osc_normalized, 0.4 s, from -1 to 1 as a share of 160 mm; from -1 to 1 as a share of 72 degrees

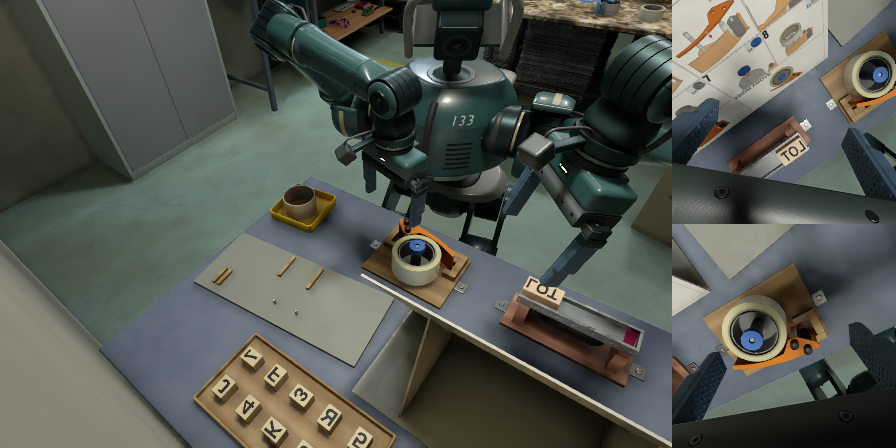R 360 13 1022, 0 0 -100, -42 -91 0, 110. L 462 245 1128, 14 -22 -96, -84 -55 0, 110. Base. Camera 869 229 1513, -59 -40 -70, -49 87 -7

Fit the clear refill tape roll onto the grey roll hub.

[-0.002, -0.081, 0.046, 0.000, 0.000, 0.000, -1.00, 0.000, 0.000, 0.000, 0.000, 0.000, 0.000, -1.00, 0.000, 0.000, 0.000]
